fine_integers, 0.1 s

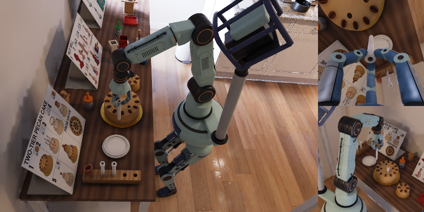R 405 30 239, 0 0 -100, -26 97 0, 15, tips 0 -17 146, 13 8 145, -13 8 146. Base. Camera 545 846 1181, -26 -61 -75, -96 24 14
40470,2962,23949,-4056,31152,34,1517,0,-1684,14564,1302,770,14549,-1265,767,14565,0,0,0

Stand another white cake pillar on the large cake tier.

40374,-2181,24407,-4056,31177,-112,18,0,-489,14004,-105,-48,13751,76,-186,13766,3,-2,0
